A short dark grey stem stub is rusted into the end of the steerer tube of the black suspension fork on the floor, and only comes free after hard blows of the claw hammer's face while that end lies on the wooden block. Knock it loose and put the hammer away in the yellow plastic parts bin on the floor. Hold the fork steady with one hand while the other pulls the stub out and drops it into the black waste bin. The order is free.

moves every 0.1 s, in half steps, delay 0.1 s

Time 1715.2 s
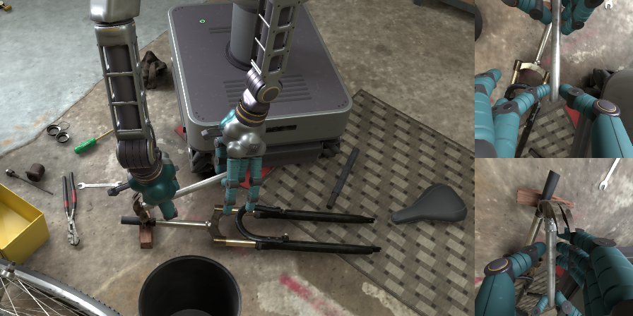C550 R470813474513594531460476589020t500468732i537517735m500516736r463516735e452633501 L512803490476597491463500593015t500525731i537376732m500481734r463376732e542608508

Rt500493500i500511500m500510499r500511500
Ri500512500m500513499r500513500
Rt500497501m500511500
Rt500501501m500506500r500505500
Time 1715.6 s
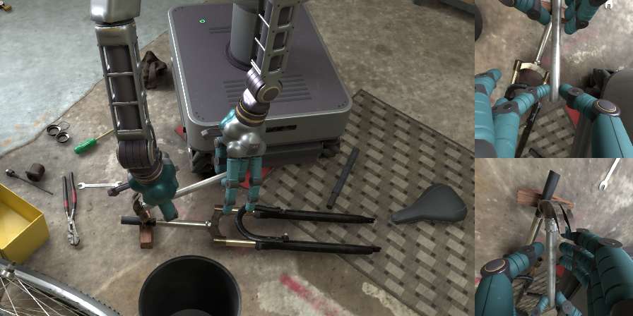C550 R470813473513594531460476589036t500462731i537527735m500526734r463527734e452633501 L512803490476597491463500593015t500525731i537376732m500481734r463376732e542608508

R501496503494502498500t500503500
R501498503485504494500t500504500
R498498504476506490500t500504500
R501496503470508488500
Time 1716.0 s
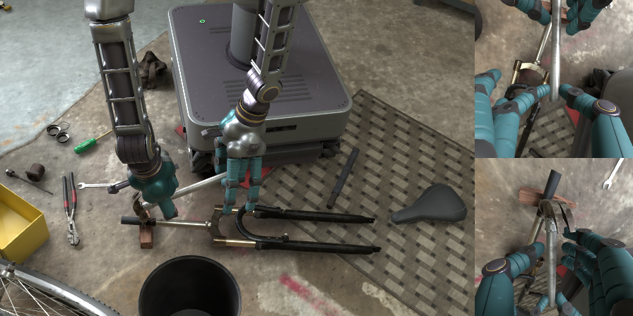C550 R470813474515596525461482591037t500465732i537530734m500530734r463529734e448631501 L512803490476597491463500593015t500525731i537376732m500481734r463376732e542608508

R500496504469508487500
R500496504470508488500t500501500
R500496504477506488500
hold
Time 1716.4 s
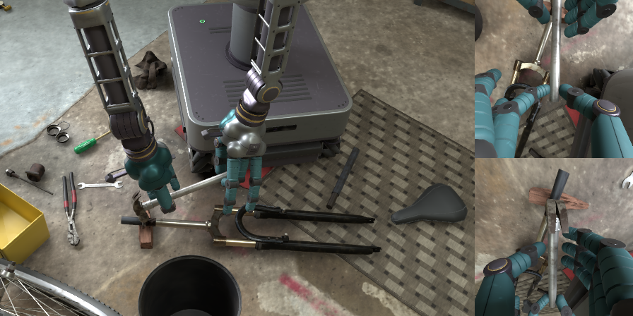C550 R470814473523597504465504594035t500467732i537530734m500530734r463529734e434624504 L512803490476597491463500593015t500525731i537376732m500481734r463376732e542608508

hold
R501494498
Rt500505500i500495500m500495500r500496500
Lm500528487
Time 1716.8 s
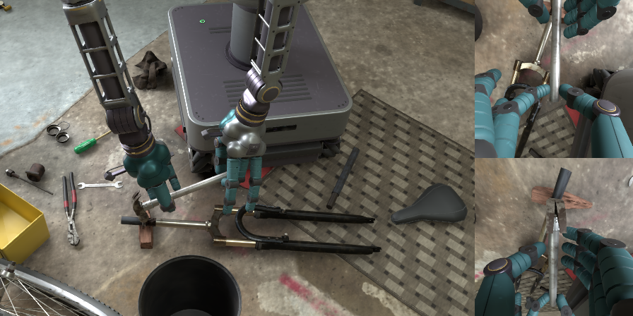C550 R470813473525597501466507594035t500467732i537530734m500530734r463529734e430625507 L512803490476597491463500593015t500525731i537376732m500481734r463376732e542608508

Rr500496500
Rt500505500i500495500m500495500r500496500
Rt500505500i500495500m500495500r500496500
Ri500495500m500495500r500496500
